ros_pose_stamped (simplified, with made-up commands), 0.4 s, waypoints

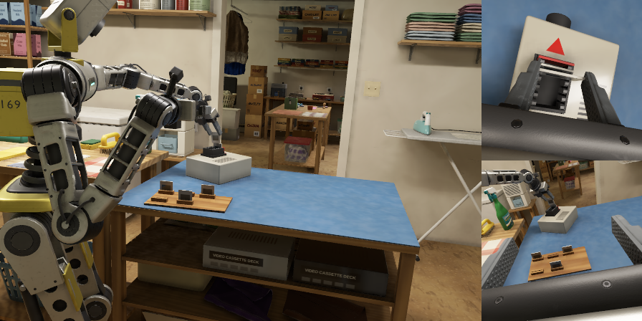R 356 -119 1161, 39 92 -7, 92 -39 1, 110. L 553 636 975, 50 28 -82, 65 -75 14, 49. Base. Camera 262 -1207 1280, 22 95 -22, 98 -21 5
right_pose: {position: {x: 0.3558, y: -0.1185, z: 1.1610}, orientation: {x: -0.608, y: -0.406, z: -0.572, w: 0.372}}
right_gripper: {position: 0.1100}
left_pose: {position: {x: 0.5532, y: 0.6365, z: 0.9753}, orientation: {x: -0.886, y: -0.352, z: -0.299, w: 0.042}}
left_gripper: {position: 0.0493}
base: {forward: 0.0000, left: 0.0000, turn_left: 0.000}

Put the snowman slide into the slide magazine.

right_pose: {position: {x: 0.3556, y: -0.1185, z: 1.1612}, orientation: {x: -0.608, y: -0.406, z: -0.572, w: 0.372}}
left_pose: {position: {x: 0.5539, y: 0.6368, z: 0.9640}, orientation: {x: -0.886, y: -0.350, z: -0.301, w: 0.041}}
left_gripper: {position: 0.0464}
